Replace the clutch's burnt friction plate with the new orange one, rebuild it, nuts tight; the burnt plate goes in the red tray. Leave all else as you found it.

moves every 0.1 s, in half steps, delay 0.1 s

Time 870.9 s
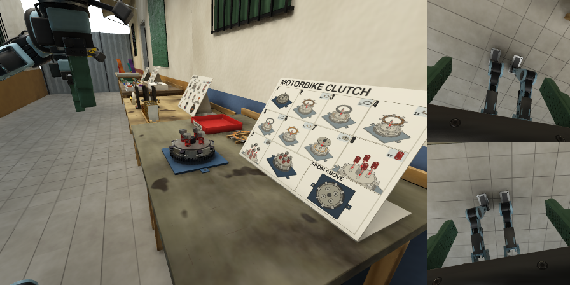C521 R443513343500600501557501418110e464479270 L401529400501600500557500418110e341488447

hold
B504500495
B514499483
B528497467
B542495451
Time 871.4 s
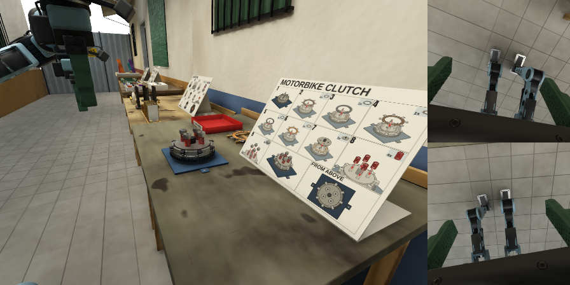C521 R446512341500600501555500416110e465479269 L406528399501600500555500416110e346488449

B552493440
B557492434
B558492432
B555492434
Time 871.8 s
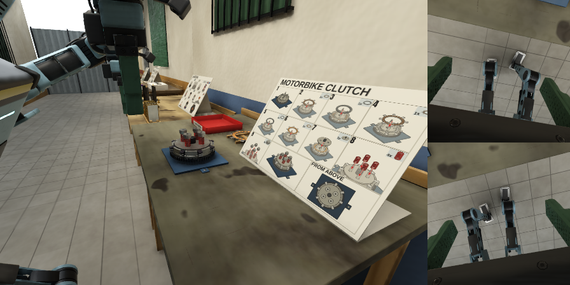C521 R472513331500600501538501408110e476479258 L443529396501600500539500408110e388488455

B548493442
B538495454
B526497469
B512499485
